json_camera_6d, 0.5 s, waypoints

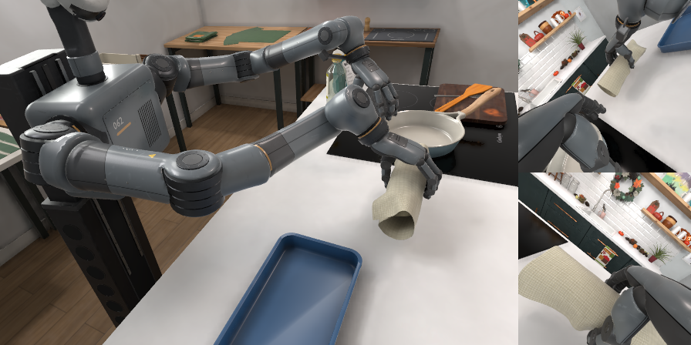R 327 24 766, 23 83 50, 87 5 -49, 65, tips 16 7 124, 27 89 125, 6 89 125, -16 89 121. L 302 -174 966, 11 82 57, -58 -41 70, 96, tips 17 13 122, 29 -106 124, 6 -107 125, -18 -107 121. Base. Camera 592, -10 -82 -57
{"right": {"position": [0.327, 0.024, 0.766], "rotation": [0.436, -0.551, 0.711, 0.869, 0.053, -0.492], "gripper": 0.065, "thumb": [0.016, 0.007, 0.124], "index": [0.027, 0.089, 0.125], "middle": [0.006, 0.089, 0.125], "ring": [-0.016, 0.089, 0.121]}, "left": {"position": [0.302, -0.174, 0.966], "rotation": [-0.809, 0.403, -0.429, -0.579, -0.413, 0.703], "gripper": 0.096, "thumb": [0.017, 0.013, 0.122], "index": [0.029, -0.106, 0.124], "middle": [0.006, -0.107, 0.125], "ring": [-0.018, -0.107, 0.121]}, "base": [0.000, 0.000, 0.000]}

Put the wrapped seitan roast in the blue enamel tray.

{"right": {"position": [0.324, 0.022, 0.763], "rotation": [0.436, -0.552, 0.711, 0.870, 0.054, -0.491], "gripper": 0.049, "thumb": [0.017, 0.027, 0.123], "index": [0.026, 0.077, 0.125], "middle": [0.006, 0.082, 0.124], "ring": [-0.016, 0.087, 0.121]}, "left": {"position": [0.302, -0.174, 0.966], "rotation": [-0.808, 0.404, -0.428, -0.579, -0.413, 0.703], "gripper": 0.096, "thumb": [0.017, 0.013, 0.122], "index": [0.029, -0.105, 0.124], "middle": [0.006, -0.107, 0.125], "ring": [-0.018, -0.107, 0.121]}, "base": [0.000, 0.000, 0.000]}
